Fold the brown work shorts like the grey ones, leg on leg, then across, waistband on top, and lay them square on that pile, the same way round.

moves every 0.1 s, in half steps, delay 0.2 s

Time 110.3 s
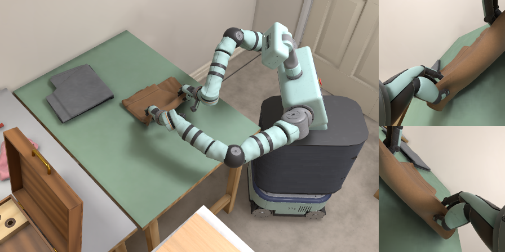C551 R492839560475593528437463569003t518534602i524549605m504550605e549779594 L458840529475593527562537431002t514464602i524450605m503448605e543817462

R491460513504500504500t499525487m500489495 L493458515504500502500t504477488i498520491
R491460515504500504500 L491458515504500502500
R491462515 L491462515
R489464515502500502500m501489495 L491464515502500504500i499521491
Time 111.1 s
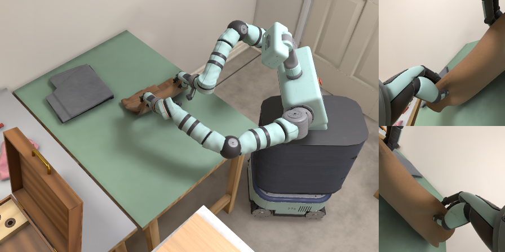C551 R486824565472591532439458567003t518534603i524549605m503549605e552772597 L452825535472591531561542433002t513464602i518449605m502449605e540811469

R497486508 L497484508
R500490504 L500490504500500502500
Lm502512494
Li499521490
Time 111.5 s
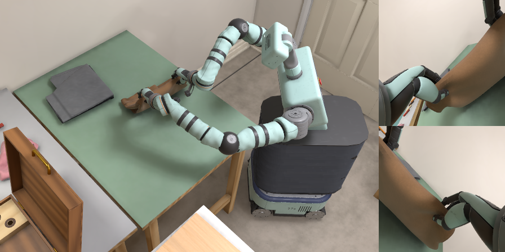C551 R485821567471590532439457567003t518534603i524549605m503549605e553771597 L451822537471590532560543433002t513464602i518449606m502449606e539810472

hold
hold
hold
hold
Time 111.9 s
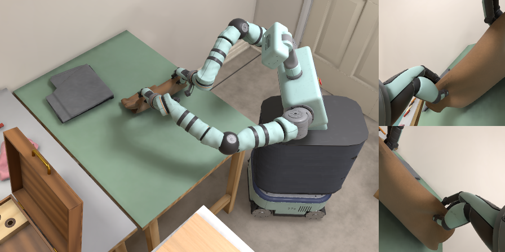C551 R485821567471590532439457567003t518534603i524549605m503549605e553771597 L451822537471590532560543433002t512464602i515449605m504449606e539810472

R501490506502500502500 L504492504
R499484508 L501488506502500500500
R497478510502500502500 L499484508
R495476512502500502500e494506503 L497482508502500502500
R495474514502498502500 L497480508
R493472513502498504500 L497480510
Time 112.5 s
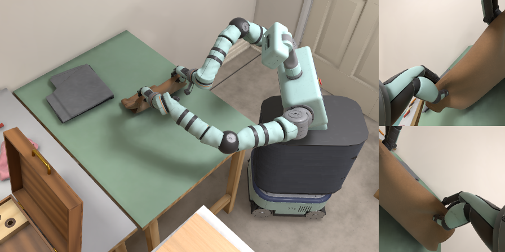C551 R484818568470589534440455566003t518534603i524549605m503549605e553770598 L450820538471590533560544433002t512464602i515449605m504449606e538810474

R493470515504500504500 L497478510502498502500
R491468515504500504500 L497478510
R489466515504498504500 L497476512502500504500
R488466519504498504500 L495474512502500504500
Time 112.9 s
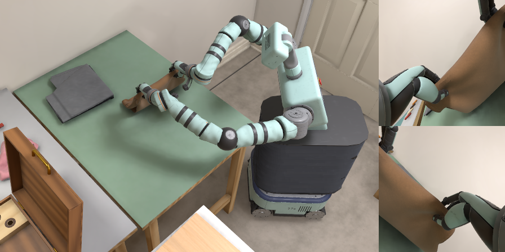C551 R481812571468588535441452565003t518534603i524549605m503549605e554768600 L448816539470589534560545434002t512464602i515449605m504449606e537808477

R488468521504498504500 L495474512504498502500
R486466521504498504500 L495474514504498504500
R484466523503498506500 L495472512
R482468522505496507500 L495472512504498504500
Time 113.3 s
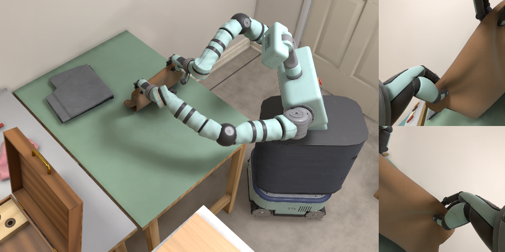C551 R477805575465586537441449562003t518534603i524549605m503549605e555766602 L446811542467587536559548436002t512464602i515449605m504449606e536806481

R480466524505494507500 L495470514
R480464526505494507500 L495470514504498504500
R477464530505492507500 L495472514504498504500
R475466530505490507500 L495470512504498504500
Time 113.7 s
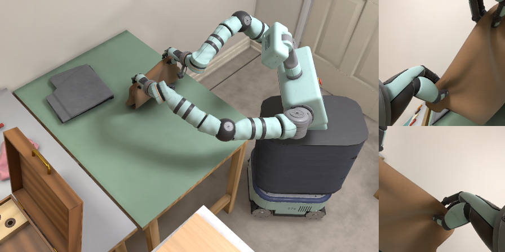C551 R473799580461583539441444559003t518534603i524549605m503549605e555765605 L444806544465586537559551437002t512464602i515449605m504449606e535803486

R473468530505488507500 L495468512505496507500
R473470530505486507500 L495468512505492507500
R471474527503486506500 L495468510505490507500
R471476527503486506500 L497466510505490507500
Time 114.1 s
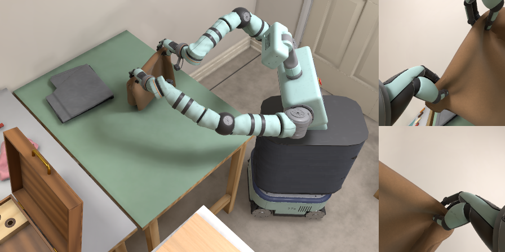C551 R466793586454580539439440552003t518534603i524549605m503549605e555764611 L441799547461583539559555441002t512464602i515449605m504449606e535800490

R469482527503484506500 L497468510505490507500e500482518
R470486525503484506500 L497470510505488507500
R470488523503486506500 L497472510505486507500
R468492523503486506500e480530524 L497478510503486506500
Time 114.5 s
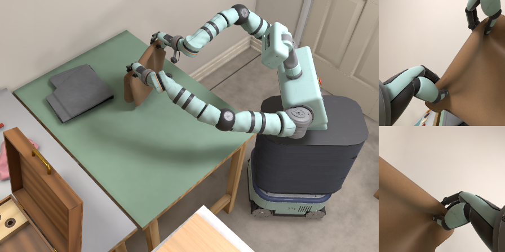C551 R458789592447577536436436543003t518533603i524549605m503549605e554766617 L439793549455580539561560448002t512464602i515449605m504449606e536796492

R466492521503486506500 L497480512503486506500
R466492521502486504500 L497484512503486506500
R468490519502484504500 L499486512503484506500
R468492519501484506500 L501488512503484506500
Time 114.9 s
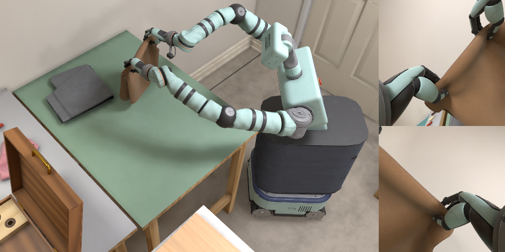C551 R450787596441574532435433535003t518533603i524549605m503549605e551770623 L436789551448577536563564456002t512464602i515449605m504449606e536794494

R468492517501486506500 L499488512503484506500
R466494515502486504500e488522499 L499490514504484504500
R466494515502486504500e488522497 L499494514502482504500
R471492513502486504500 L499492512502482504500
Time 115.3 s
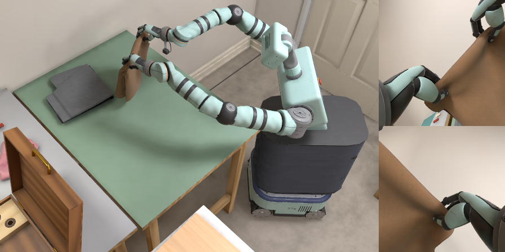C551 R442786600435572526433430526003t518533603i524549605m503549605e549774625 L434787554440574531565567466002t512464602i515449605m504449606e537791496

R473494512502486504500 L501492510502482504500
R473496510500486504500 L501494512502482504500
R473496510500486504500 L499494510502482504500
R475494508502488504500 L499496510502482504500
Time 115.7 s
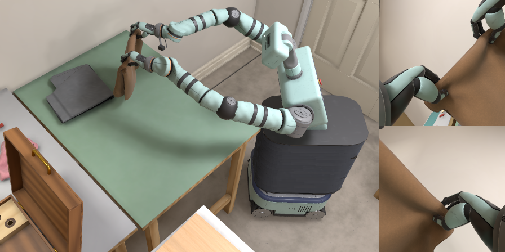C551 R434786603431570520432429519003t518533603i524549605m503549605e546778626 L433786556434572523568570476002t512464602i515449605m504449606e537789501

R477494506502490502500 L501496508500484504500
R481496506500490502500 L501494508500486504500
R484496505500490504500 L501494508502486504500
R485496507500490502500 L503496506502486504500
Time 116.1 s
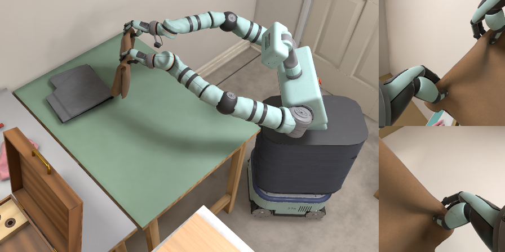C551 R427785604429569514432428512003t518533603i524549605m503549605e543783623 L431786559430570515568571485002t511464602i515449605m504449606e537789507

R490496503500492502500 L504498504500488502500
R494498503500494502500 L506498503500492502500
R500496502 L506496501500494502500
R506498499502500502500
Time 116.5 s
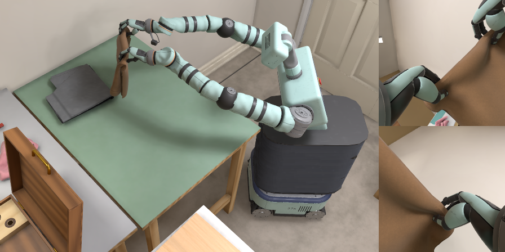C551 R423785605428568508432427508003t518533603i524549605m503549605e541789617 L430786560428569509568573491002t511464602i515449605m504449606e538790513

L508496497
hold
R512496501
hold
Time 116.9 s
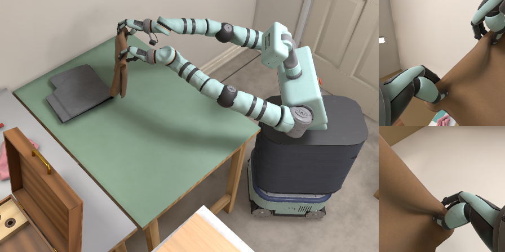C551 R421785605427568508432427507003t518533603i524549605m503549605e541790615 L430785560427568508568573493002t511464602i515449605m504449606e538790514

hold
hold
hold
hold
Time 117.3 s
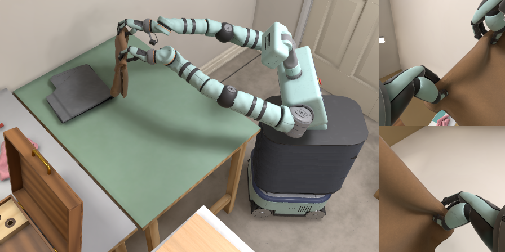C551 R421785605427568509432427507003t518533603i524549605m503549605e541790615 L430786560427568508568573493002t511464602i515449605m504449606e538790514

hold
B503497502
R512498499 B507491507
R510502503 B512484512
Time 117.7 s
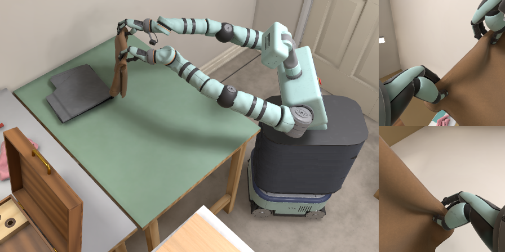C551 R421785605427568509432427507003t518533603i524549605m503549605e540790615 L430785560427568508568573493002t511464602i515449605m504449606e538790514

B517477516
B522471519
B526466523
B530462527
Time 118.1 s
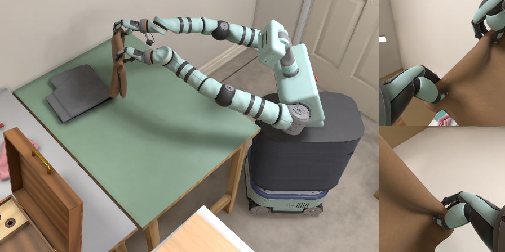C551 R413785604427568505432427504003t518533603i524549605m503549605e531789621 L423786559427568504568573496002t511464602i515449605m504449606e533790519

B534458531
R508496501 B537454534
B539451535
Rt499526486 B541448536
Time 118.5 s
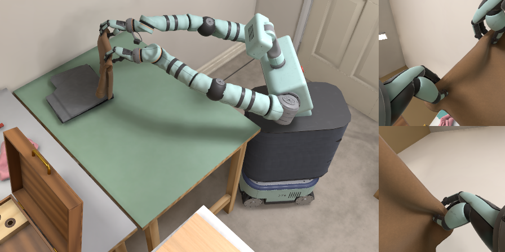C551 R397785601427568499432427499003t518533603i524549605m503549605e511790628 L411785557427568498568573501002t511464602i515449605m504449606e523790527

B543446538
B543446539
B543447539
B543447538
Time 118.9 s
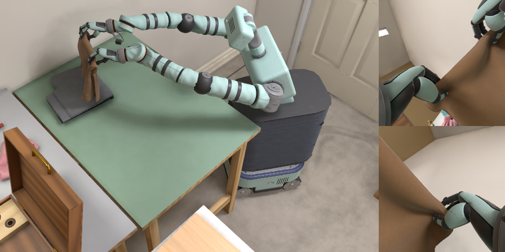C551 R375785595427568491433427491003t518533603i524549604m503549605e485790634 L394785554428568490568573509002t511464602i515449605m504449606e509790536

B541448537
B539451535
B537454533
R514496501 B534458531
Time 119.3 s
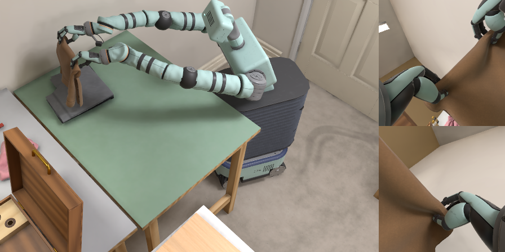C551 R354786586429568482434427483003t518533603i524549604m503549605e459790638 L377786547429568481566573517002t511464602i515449605m504449606e494790543

B530462527
B526466523
B521472520
Ri493483492 B517478516
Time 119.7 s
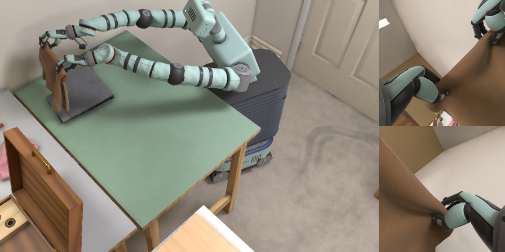C551 R338786578431568476436427477003t518533603i524549604m503549605e439789640 L365786541431568475564573523002t511464602i515449605m504449606e482790547

R516496501 L514496497 B512485511
Rm501489494 B507491506
hold
hold
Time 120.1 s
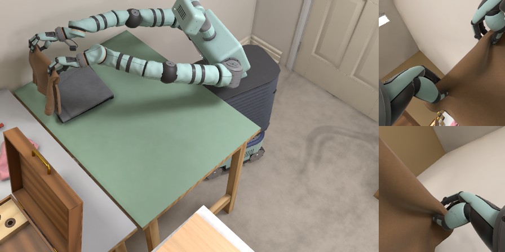C551 R331786573432568473437427475003t518533603i525548604m504549605e431789640 L360786538432568472563573526002t511464602i515450605m504449606e478789548

L512496503
R511500507
hold
hold
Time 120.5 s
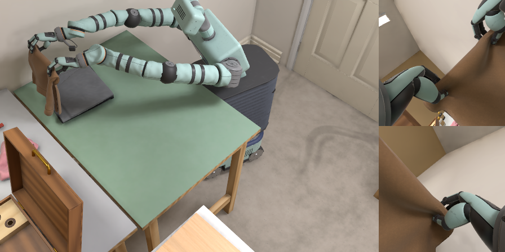C551 R332785573432568473437427474003t518533603i525548604m505549605e430789641 L360785538432568472563573526002t511464602i515450605m504449606e477790548

R508496503
hold
hold
hold
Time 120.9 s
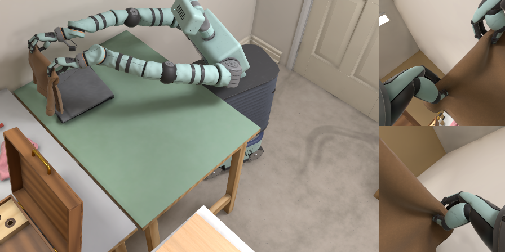C551 R331785573432568473437427474003t518533603i525548604m505549605e431789640 L360786538432568472563573526002t511464602i515450605m504449606e477790548

hold
hold
hold
hold
